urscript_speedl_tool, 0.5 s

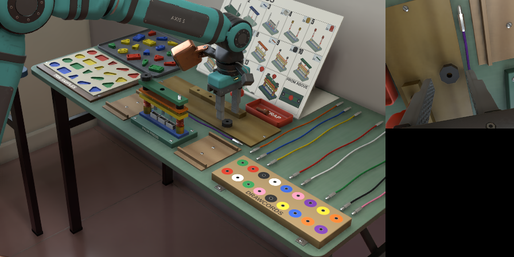R 99 765 1334, 0 100 0, -74 0 -67, 45. Base. Camera 811, 0 52 85, 100 -1 0

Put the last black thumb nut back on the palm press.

speedl(in_tool([-0.002, -0.002, 0.062, 0.00, 0.00, 0.00]), a=5)
rq_move(152)
set_base([0.000, 0.000, 0.000])
